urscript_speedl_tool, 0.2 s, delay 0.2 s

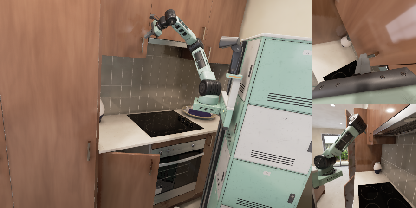R -75 -46 1473, -68 59 43, -18 -70 69, 0. Camera 1618, 3 29 96, 99 -12 0

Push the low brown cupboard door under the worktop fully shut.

speedl(in_tool([-0.039, -0.226, 0.095, 0.46, -0.15, 0.15]), a=5)
rq_move(254)
